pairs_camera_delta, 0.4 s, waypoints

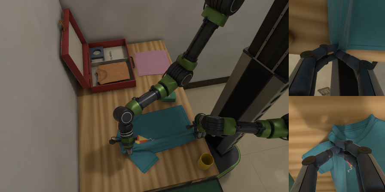R -81 271 1033, -2 57 82, -24 -80 55, 0, tips 0 -2 140, 12 5 145, -12 3 143. L 283 200 1089, -2 57 82, -25 -80 55, 0, tips 0 5 141, 12 -7 144, -12 -6 144. Base. Camera 1050, 1 -60 -80

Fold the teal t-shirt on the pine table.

R: position x=-10 y=-53 z=-5 rotation rx=+3.2 ry=-0.4 rz=+0.4 thumb thumb_x=+0 thumb_y=+18 thumb_z=-11 index index_x=+0 index_y=-20 index_z=-11 middle middle_x=+0 middle_y=-16 middle_z=-8 | L: position x=-9 y=-54 z=-5 rotation rx=+3.3 ry=-0.4 rz=+0.4 thumb thumb_x=+0 thumb_y=-19 thumb_z=-12 index index_x=+0 index_y=+18 index_z=-9 middle middle_x=+0 middle_y=+16 middle_z=-9 | base forward=+0 left=+0 turn_left=+0.0
